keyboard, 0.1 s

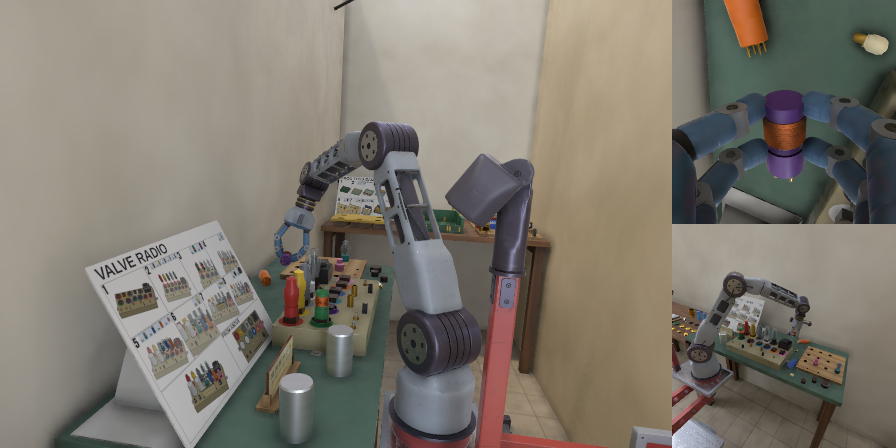R -135 330 1277, -31 94 -13, 95 31 5, 21, tips 18 -18 145, 18 19 146, -18 20 146, -18 -19 146. Base. Camera 426, 1 18 98, 100 -4 0

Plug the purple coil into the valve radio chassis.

> x15 B 0 3 0.0
